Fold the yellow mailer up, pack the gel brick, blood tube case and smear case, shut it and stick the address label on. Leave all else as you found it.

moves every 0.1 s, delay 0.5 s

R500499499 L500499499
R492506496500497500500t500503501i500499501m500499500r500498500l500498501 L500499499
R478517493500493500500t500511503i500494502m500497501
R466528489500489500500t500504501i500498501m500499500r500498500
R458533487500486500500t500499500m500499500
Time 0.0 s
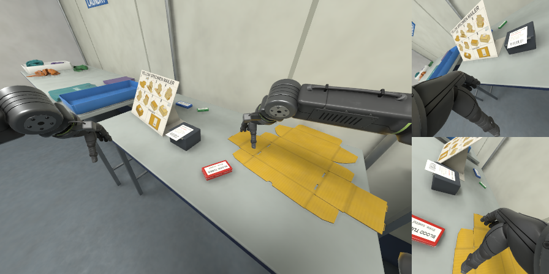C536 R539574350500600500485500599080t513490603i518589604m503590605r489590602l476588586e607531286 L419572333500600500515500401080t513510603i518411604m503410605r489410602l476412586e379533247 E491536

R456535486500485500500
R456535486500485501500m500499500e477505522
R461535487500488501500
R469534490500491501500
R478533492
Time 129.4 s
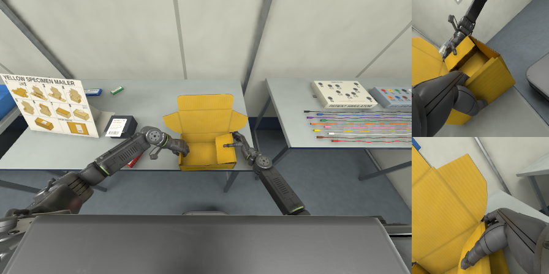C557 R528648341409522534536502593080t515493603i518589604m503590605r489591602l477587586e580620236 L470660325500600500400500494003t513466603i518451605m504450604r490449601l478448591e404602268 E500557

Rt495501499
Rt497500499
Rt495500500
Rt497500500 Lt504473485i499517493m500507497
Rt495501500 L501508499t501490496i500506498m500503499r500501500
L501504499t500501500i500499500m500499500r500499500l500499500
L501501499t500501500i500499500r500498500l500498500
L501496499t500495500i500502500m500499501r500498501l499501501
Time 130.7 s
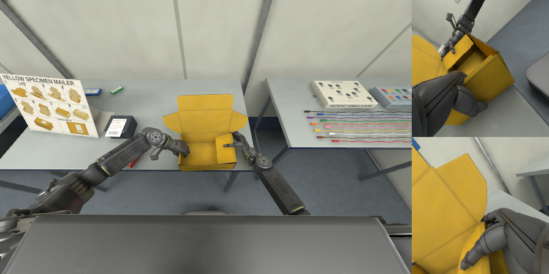C558 R528648341409522534536503593080t516492603i518589604m503590605r489591602l477587586e580620236 L471661324500600500400500494007t513470603i518450605m504449604r490448601l477447591e404603267 E500557

Rt498501500 Ll501504499
Rt497501500 Lm501510495l501505499
Rt495501499
hold
L499500500
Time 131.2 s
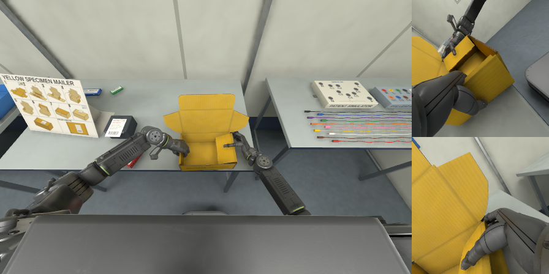C558 R528648341409522534536503593080t515493603i518589604m503590605r489591602l477587586e580620235 L471660324499600500400499494003t513467603i517451605m503450604r490450601l476450592e404602267 E500557

Rt499499500
Rt495500500
hold
hold
L500502499
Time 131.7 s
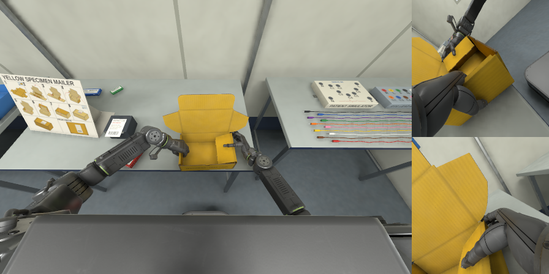C558 R528648341409522534536503593080t515494603i518589604m503590605r489591602l477587586e580620235 L470660323499600500400499495003t513467603i517451605m503450604r490450601l476451593e403602267 E500557

L500505499
L500508499
L501509499
L501509500
L501510500r500502500l502503499
Rt496500499 L501513500
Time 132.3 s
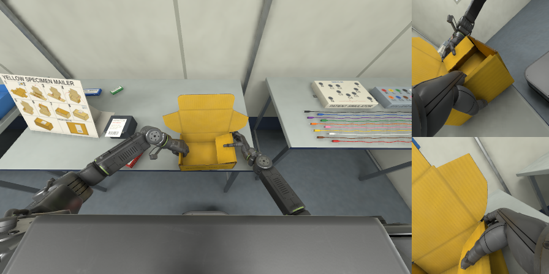C558 R528648341409522534536503593080t515493603i518589604m503590605r489591602l477587586e580620235 L470660324499600500400499495003t513467603i517451605m503450604r490450601l476451593e403602267 E500557

L501515500m501509496r500503499l501503499
Rt495499499
Rt496498499
Rt497499500
Rt496500499
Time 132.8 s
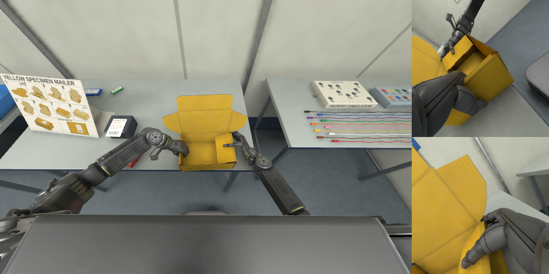C557 R528648341409522534536502593080t515494603i518589604m503590605r489591602l477587586e580620236 L471662324500600500400500495003t513467603i517452605m503451604r490450601l476451593e404603268 E500557

Rt496500499
Rt499499499
Rt495499500
Rt499499500
Rt495500500
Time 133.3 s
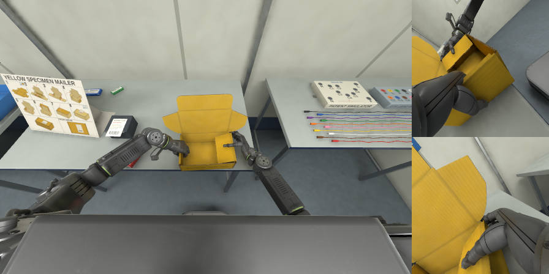C557 R528648342409522534536502593080t515494603i518590604m503590605r489591602l477587586e580620237 L471662325500600501400500494003t513468604i517453604m504452603r490451601l476452592e405603268 E500557

R502499503
R504494504
R509488505t497507502i500494501m500494500r500494500l500495502
R517484506t498508502i500489502m500489500r500488500l500491504
R528483507t499508501i500487501m500489500l500490505
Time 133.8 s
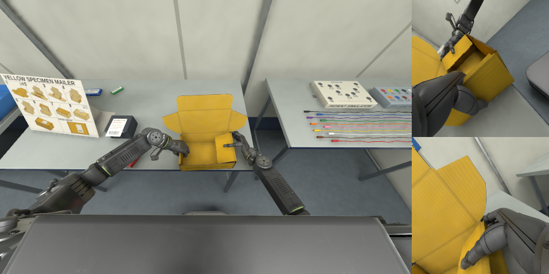C557 R528648342409522534536502593080t516493603i518590604m503590605r489591602l477587586e580620237 L471662325500600501400500494003t513468604i517453604m504452603r490451601l476452592e405603268 E500557

R541483507t499509500i500488500m500489500r500489500l500489502
R553486504t498507500i500490500m500488500r500489500l500494501
R562489498t498508500i500490500m500488500r500489500l500495500
R559493494503498498500t499509500i500496500m500495500r500496500l500497500e512493486
R545495492507494494500t500503500i500496500m500496500r500496500e504497489
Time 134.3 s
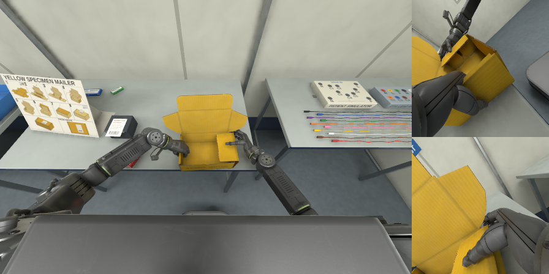C557 R531644342409522534536502593071t514498605i518581606m503582606r489582603l477579590e585618238 L471662325500600501400500494003t513468604i517453604m504452603r490451601l476452592e405603268 E500557

R528496491512490491500t500502500e497501494
R515497491515488488500t500499500m500499500
R509498490517487487500t501516497i500491498m500495498
R507498491517486486500t500501500i500500499m500499500
R507498491517486486500t500507499i500498500m500498500
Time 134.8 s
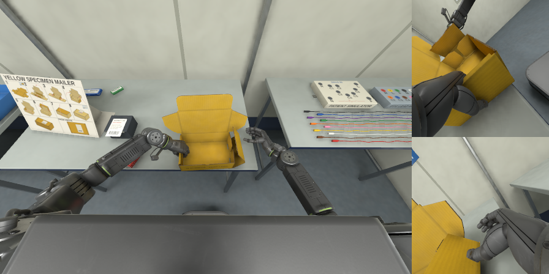C557 R552639342409522534535501594045t512510605i518567606m503567606r489569603l477569592e593614235 L470662325500600501400500494003t513468604i517453604m504452603r490451601l476452592e404603268 E500557

R507498491517486486500t500495501i500504501m500502501
R507498491517486486500t500497500
R506498491517486486500i500502500
R506498491517486486500
R506498490517486486500
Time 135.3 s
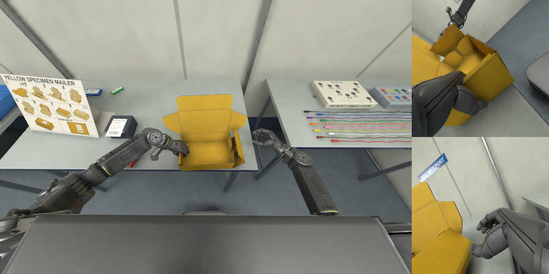C557 R559638337408532524516476596033t513517604i518562605m503564605r489566603l477568592e591615233 L470662325500600501400500494003t513468604i517453604m504452603r490451601l476452592e404603268 E500557

R506498490517486486500
R507497490517486486500
R504498492517486486500
R501500494517485487500
R497503497518486487500
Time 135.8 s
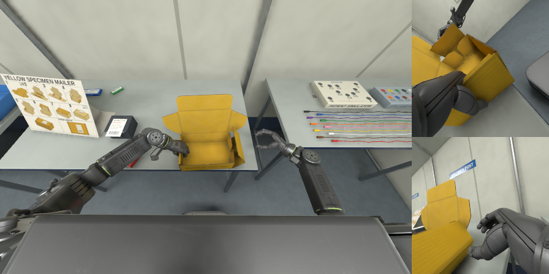C557 R561637332412545516492453588039t513513604i518565605m503565605r489566603l477568592e592615236 L470662325500600501400500494003t513468604i517453604m504452603r490451601l476452592e404603268 E500557

R494505498518486488500e505496512
R492505500518486487500e511493512
R492505500518486487500e517488513
R492505500518486487500e517488513
R492506500519486488500e516487512
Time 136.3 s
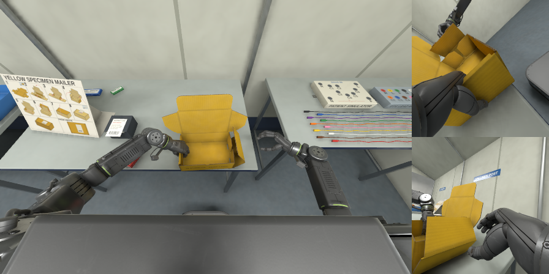C557 R563637328419558512466438570039t513513604i518565605m503565605r489566603l477568592e594613238 L470662325500600501400500494003t513468604i517453604m504452603r490451601l476452592e404603268 E500557

R491506500518486488500e512489512 L500514499
R490506500518486489500e510490512
R480505500514486490500e507492513
R463506501509486493500e500497516
R449505501504487494500
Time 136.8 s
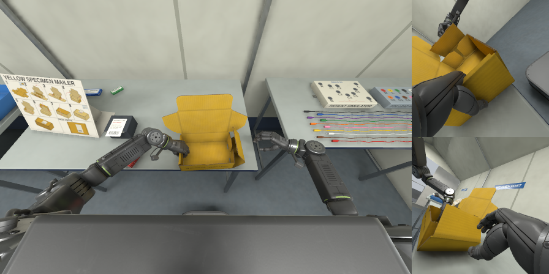C557 R561639327428568513443431544039t513513604i518565605m503565605r489566603l477568592e598610243 L470662325500600501400500494003t513468604i517453604m504452603r490451601l476452592e404603268 E500557

R442505502500488493500
R445504502498489489500
R452503502498489484500
R462503502498490480500
R473504503498491477500
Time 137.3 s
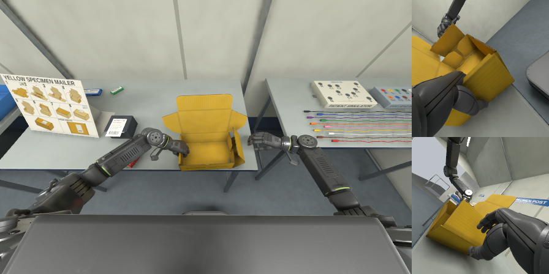C557 R553641327435575515427433517039t513513604i518565605m503565605r489566603l477568592e602606248 L470662325500600501400500494003t513468604i517453604m504452603r490451601l476452592e404603268 E500557

R481506503498493475500
R487508503499495475500
R490512502499496474500
R493517502500496474500
R495522502500497476500
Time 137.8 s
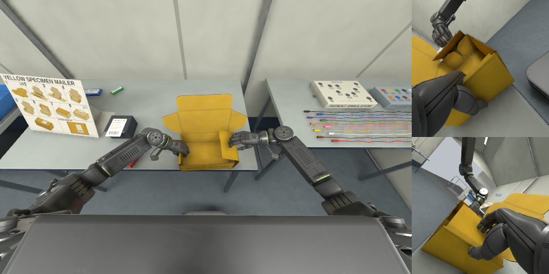C557 R533643326449586504414449506039t513513604i518565605m503565605r489566603l477568592e598607257 L470662325500600501400500494003t513468604i517453604m504452603r490451601l476452592e404603268 E500557

R498526502500497480500
R500526502500498486500t500503500i500499500m500499500r500494500l500495500
R501523502500498490500t500509499i500496499m500497499r500493500l500494500
R503517502500499493500
R505511502i500496500m500497500r500498499l500497500
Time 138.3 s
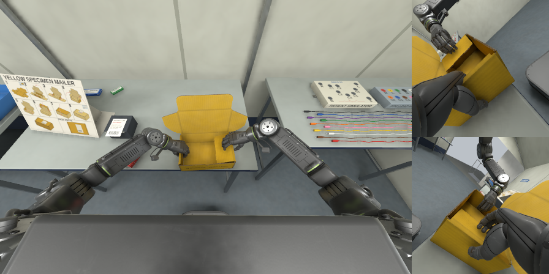C557 R529647327482598500402482500040t513513604i518565605m503566605r489566603l477568592e598603266 L470662325500600501400500494003t513468604i517453604m504452603r490451601l476452592e404603268 E500557

R507506502t500504499i500496500m500497500r500498499l500497500
R508503502l500497500
R507502502t500504500i500496500m500497500r500499500l500497500
R506501502t501504500i500495500m500497500
R506501502t501505499i499493499m500495499l500499500
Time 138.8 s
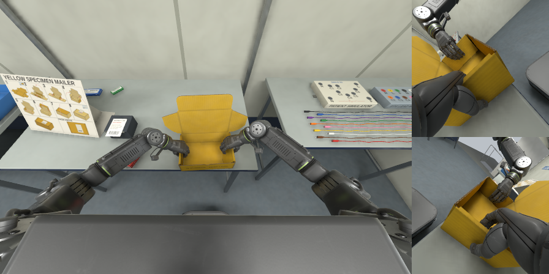C557 R530656327499600500400499497030t513521604i518562604m503564605r489562603l477562592e594604270 L471662325500600501400500494003t513468604i517453604m504452603r490451601l476452592e404603268 E500557

R506501502t501506499i499492499m500494499
R506501502t500506499i499491499
R506501502t500505498i500490498
R507501502t500505498i500489497m500492498
R507501502t501505498i500488497r501497499
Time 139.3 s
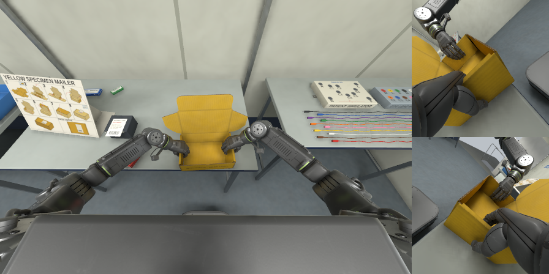C557 R532656327500600500400500497024t513526603i518562606m503563605r489562602l477559592e595603270 L471662325500600502400500494003t513468604i517453604m504452603r490451601l476452592e405603268 E500557

Rt501506498
Rt501507498i500487498m501491498
Rt501508497i500486497
Rt501508497i499485497m501490497
Rt501509496
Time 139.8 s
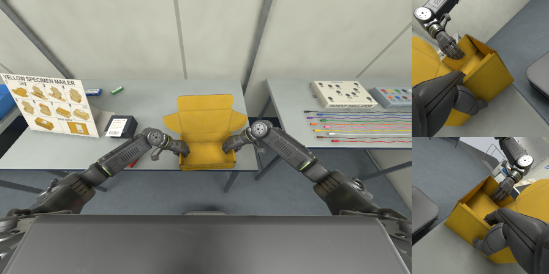C557 R533656327500600500400500497020t513530602i518563605m503563606r489563602l477560592e595603270 L471662325500600501400500494003t513468603i517452604m504452603r490451601l476452592e405603268 E500557

Rt501510496i499484496m500489497
Rt501511496i500483496r500496499
R505500501
R505499501t502513495i499482496m500488497l500498500
R506498501t502514494i499482495
Ri499481495
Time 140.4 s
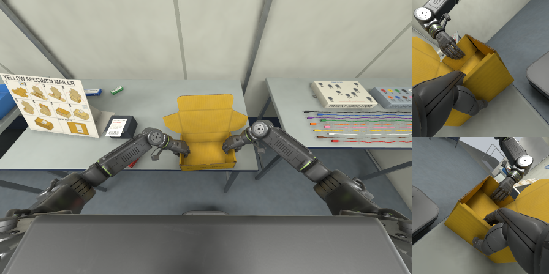C557 R533656327500600500400500497019t514531602i517563606m504563606r490563602l477560592e596603270 L471662325500600502400500495003t513467603i517452604m504452603r490451601l476452592e405603268 E500557

Rt502515493m501487496r500496499l501497499
Rt502516492i500480494r500495499
Rt502517492i500479494
hold
Rt502519491i499478494m500486496r500496500l500497500
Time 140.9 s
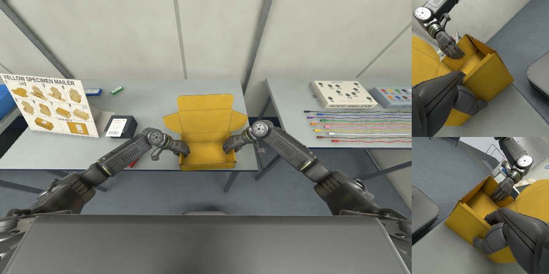C557 R533656327500600500400500497018t514532602i517562606m503563606r489563602l477560592e596603270 L471662325500600502400500495003t513467603i517452604m504452603r489451601l476452592e405603268 E500557

Rt503520490i499478493m500486496r500496500
Rt503520489i499478493m500486496r500496500l500497500
Rt503521488i499479492m501487496r501496500
Rt503521488i498480492r501496499
Rt503523486i498479491m500487495
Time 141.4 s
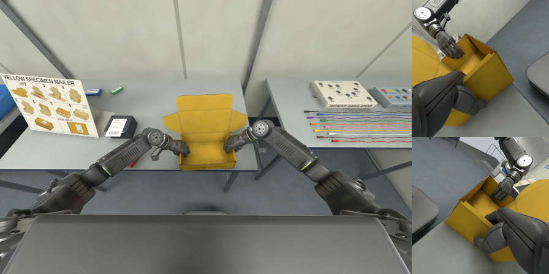C557 R534656327500600500400500497012t514535601i518559605m504560605r489560601l478559591e596603269 L471662325500600501400501495003t513467603i517452604m504452603r489451601l476452592e405603268 E500557

R502498500t503524485i498478491m500487495r500496499
Rt504525484i497477491
R503498501t504526483i495477490m501487495l500499500
hold
hold
hold
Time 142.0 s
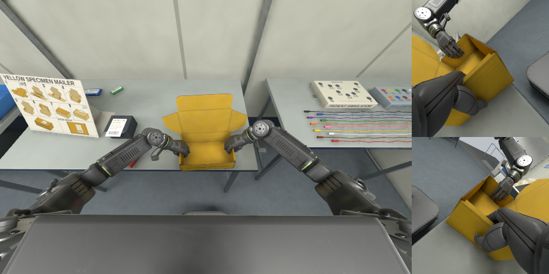C557 R534656327500600500400500497003t514538601i519553605m504554605r490556601l477556591e596603269 L471662325500600502400501494003t513467603i517452604m504452603r489451601l476452592e405603268 E500557

hold
R502502501
R501505501
R501508501
R501509501
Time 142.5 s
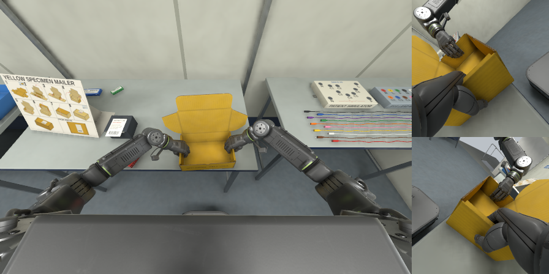C557 R534655327500600500400500497003t513538601i516554605m504554605r490556602l477556591e596602269 L471662325501600501400501494003t513467603i517452604m504451603r489451601l476452592e405603268 E500557

R500509502
R500511501
R500514502
R500516501t505528481r500496499l500498500
hold
hold
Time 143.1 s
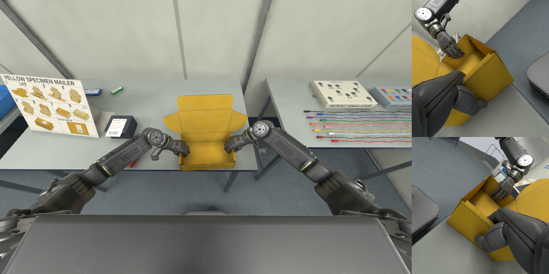C557 R534657327500600500400500497003t513538601i515553605m504554605r490555601l477556591e595603270 L471662325500600502400500494003t513467603i517452604m504452603r489451601l476452592e404603268 E500557

R500512502
hold
hold
hold
R500509501t502516492i501488496m500494498r500498500 L498511499t503479490i500511495m500504498r500501500l501502499
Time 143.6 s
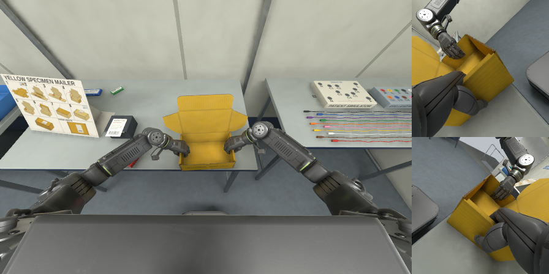C557 R533658328499600501400499497003t513537601i515552605m504553604r489554601l477555591e595604270 L471662325500600501400500494003t513467603i517452604m504452603r489451601l476452592e405603269 E500557

R500507501t500501500i500499500m500499500r500500501l500501500 L499508499t501500500i500501500m500501500r500501500l500500501
R499505501t500499500i500501500m500501500r500501500 L499505499t500501500i500499500m500499500r500499500l500499500
R499501502t500499500i500502500m500502500r500502500l500502500 L499503499t500501500i500498500m500498500r500498500l500498500
R498496501t500499500i500502500m500502500r500503499l500503500 L499499499t500501500i500498500m500498500r500497500l501499499
R498493500t500498500i500502500m500503500r500503500l500503500 L499497499t500502500i500498500m500497500r500497500l500497500
R498493499t500486501i500509500m500508500r500509500l500508500 L500494499t500511500i500491500m500491501r500491501l500491500
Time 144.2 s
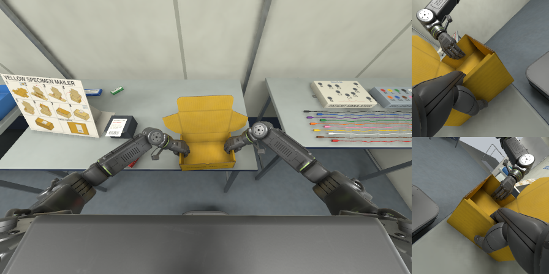C557 R533658328499600501400499497004t513536601i515552604m504553604r489554601l477555591e595604270 L471662325500600501400500494004t513468603i517452604m503451603r489451601l476452592e405603269 E500557

R499493499t500477501i501515500m500512500r500513501l500513500 L500493498t500516500i500486500m500485501r500486501l500486500
Rt500479502i502514500m500513500r500513501l500512500 L501494498t500518501i500482501m500482502r500487501l501484500
Ri502507500m500507500r500507500 Lt500512500i500489501m500488501r500488500l501487499
Rr500501500 Lm500495500r500494500l501491499
Rr500499500 Li500499500
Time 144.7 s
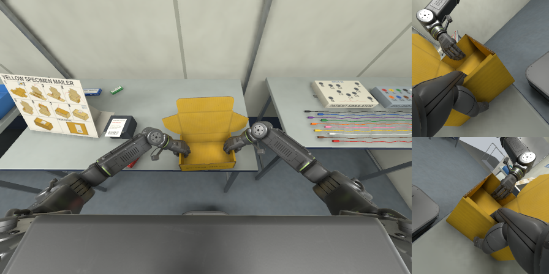C558 R533658327500600500400500497011t513533602i515556605m504557605r489558601l477558591e595603268 L471661324500600500400500494011t513472604i517448605m503448603r489447601l476449592e404603267 E500557

Rt500499500 Lt500501500l500498500
hold
hold
hold
R500500498
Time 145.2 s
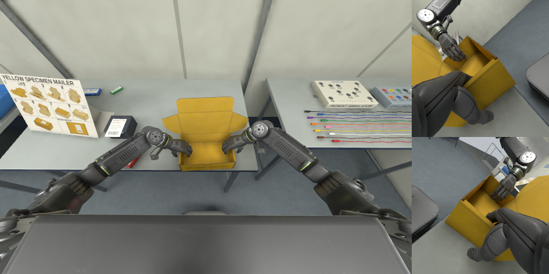C558 R533657326500600500400500497047t513510604i517570605m504570605r489571602l477571592e595603268 L471660323500600500400500494047t513490604i517431606m503430605r489430602l477429592e404602267 E500557

hold
R500500498
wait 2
R500498499e501496501 L500498499
R500492499e501490501 L500492499e500491502
R500482499e501482501 L500483499e500482502
R499473499e501475501 L500473499e499475502
R499467498e501472501 L500467499e499472501
R500468499e500471501 L500468499e500472501
R500470499e500472500 L500469499e500472501
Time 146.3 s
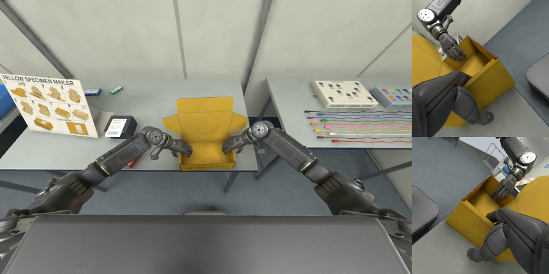C558 R533657326500600500400500497048t513509604i517570605m504570605r489570602l477571592e596603268 L471660323500600500400500494048t513491604i517431606m503430605r489430602l477428592e404603267 E500557

R500473499e499473500 L500473499e501473501
R500476499e498474500 L500475499e502474501
R500482499e497477500 L500482499e503477500
hold
hold
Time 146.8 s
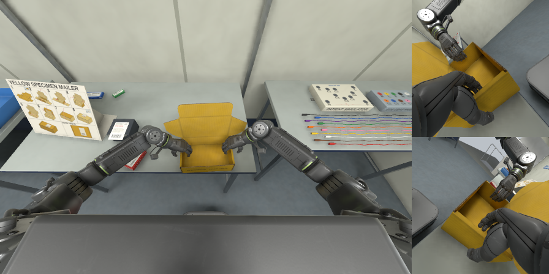C558 R533655326500600500400500497048t513509604i517570605m504570605r489570602l477571592e596602268 L471658323500600500400500494048t513491604i517431606m503430605r489430602l477428592e403602267 E500557

hold
hold
Rt500498500i501502500m500502500r500502500l499502500 L500496499t500502500i500498500m500498500r500498500l500498500
R503498499500501501500t500497500r500503500l499503500 L503494499500499500500t500503500i500497500m500497500r500497500
R518497497501507504500t500492500i500508500m500508500r500508500l500505499 L517495501501493499500t500508500i500492500m500492500r500492500l500494499
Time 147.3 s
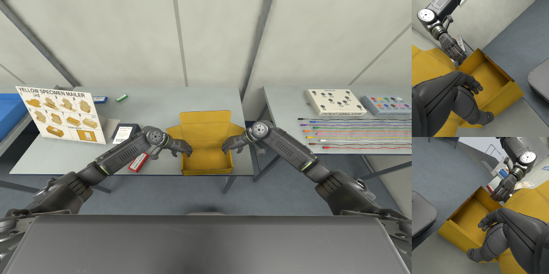C558 R533657326500600500400500497048t513509604i517570605m504570605r489570602l477571592e596603268 L471660323500600500400500494048t513491604i517431606m503430605r489430602l477428592e404602267 E500557

R535495495501514509500t500487500i500512500m500512500r500512500l500508498 L533498503501486498500t500513500i500487500m500488500r500487500l500490496
R550494494502519512500t500484499i500515499m500516500r500516500l500511496 L546501504501480497500t500516499i500484499m500484500r500485500l500489495
R555493495502522514500t500487499i500511499m500513500l500510496 L549505505501479497500r500490500l500490495
R552493502503522514500t500493499i500507499l500507496 L542520505501484498500r500494500l500495497
R545492512504522514500r500502500 L531537506r500497500
R538491521505522514500 L519549504
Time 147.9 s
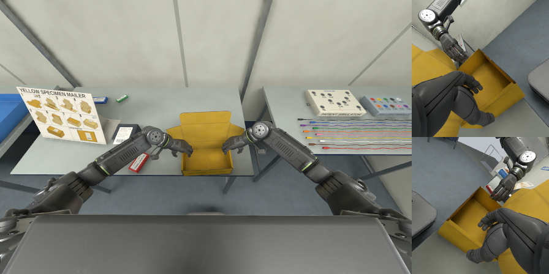C558 R534657326499600500400499499054t513506604i518573605m504573605r489574602l477575591e597602267 L472659323500600500400500492055t513494604i517427606m503427605r489427602l477425592e404602267 E500557

R533490528506522514500 L510552502l500500501
R531490531506521514500l500499501 L503544500l500501501
R527490533506520513500l500499501 L500533499l500500501
R512490542505514509500l499500500 L499525498l500499500
R494491548 L499521499
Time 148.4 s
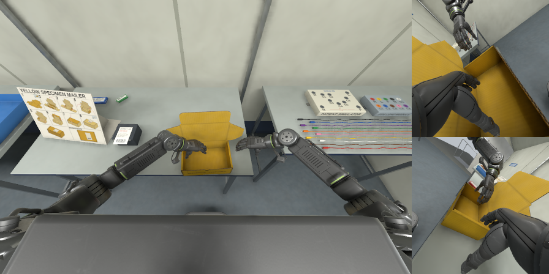C558 R552654326482598506405481526080t512489603i518590604m504590605r489589602l477587586e608599253 L489664326503600501405503470080t513510603i517411604m503411605r489411602l476413586e414610268 E500557

R473493538l500501500 L499515499
R461496516500502500500
R464498489e501502493 Lm499498501
R474499470500503500500 Lt500497501
R483499460500505500500 Lm499497502
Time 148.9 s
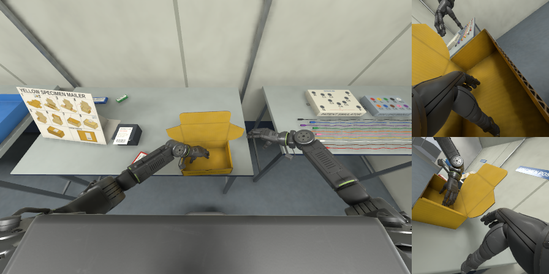C558 R564650339467592520421462548080t513489603i518590604m504590605r489590602l477587586e606601251 L492681327503600501405503469080t513510603i517411604m503411605r489410602l476413586e422613268 E500557

R485500457500506500500
R481500459500508500500 Lt500496501
R474500463500510500500 Lm498496501
R466500469500511500500i501500500 Lt500495502
R459499475500511501500
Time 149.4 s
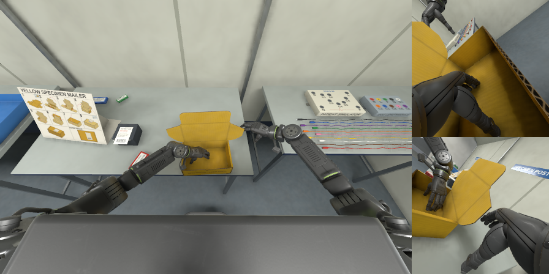C558 R554649345467592522424460551080t513489603i518590604m504590605r489590602l477588586e603603256 L492683327504600502405504469080t513513603i517411604m504412604r489410602l477414587e424614268 E500557

R455498484500511501500 Lm498495501
R453498493500512501500i503501500 Lt500494502
R455499506500513500500
R458500515500514500500i503502499 Lm498495500
R463501522500514499500
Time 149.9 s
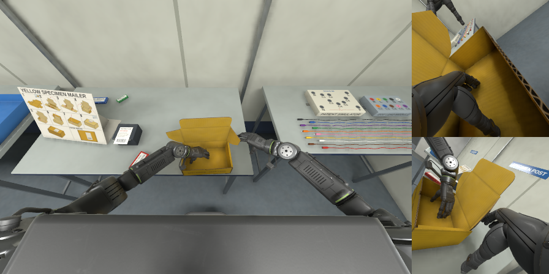C557 R546649330471592526430461560080t513489603i516589604m504590605r489590602l477588586e608601243 L492682328504600502405504469080t513513602i517411604m504412605r489410602l477413586e424614269 E500557

R470501524500513499500 Lm498495500
R480500519500509499500i500503499
R489500512i499503499m500501500
R496501506500502500500
R501501500r501502499
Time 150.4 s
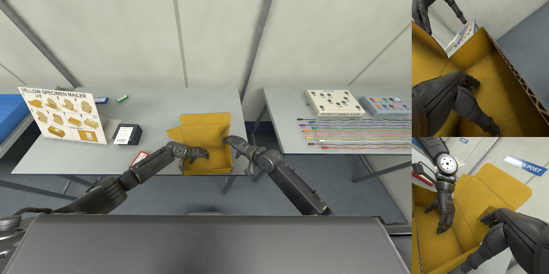C557 R529649328474592531442460571080t513489603i518588605m504590605r489590602l477588586e592614236 L492682328504600502405505469080t512511603i517411604m504411606r489410602l477413586e424614269 E500557

R510501488500497500500r501503499
R519501474499493500500e535487483 Lm497495500
R527501464499489500500m500501500e551477479
R529501461499489500500e555472479 Lt500495502
R522501470500491500500r500499500e542476485 Lm499499500
